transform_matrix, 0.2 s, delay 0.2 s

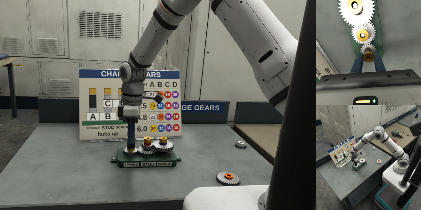R 510 303 946, -1 0 -100, -99 13 1, 27. Base. Camera -316 355 1306, 95 -16 -28, -15 -99 6
matrix: -0.132 -0.991 -0.008 0.510 -0.991 0.132 -0.004 0.303 0.005 0.008 -1.000 0.946; gripper: 0.027
base: 0.000 0.000 0.000

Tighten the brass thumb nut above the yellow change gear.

matrix: -0.132 -0.991 -0.009 0.509 -0.991 0.132 -0.004 0.302 0.005 0.008 -1.000 0.947; gripper: 0.044
